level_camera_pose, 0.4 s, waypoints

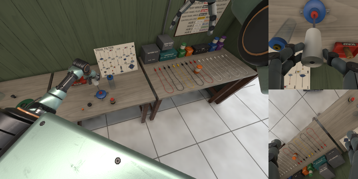R 229 195 448, 0 100 0, -93 0 37, 126, tips 0 -75 146, 12 74 147, -12 74 147. L -325 625 555, -7 92 39, -98 1 -21, 32, tips 0 24 145, 12 -24 147, -12 -24 146. Base. Camera 865, 0 81 58, 100 0 0
R557549362500600500407500537126t500500500i500500500m500500500 L419656389493592539402501479032t500500500i500500500m500500500 B500500500

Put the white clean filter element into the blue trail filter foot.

L419677388492592539402501479017t500489497i500510498m500509498
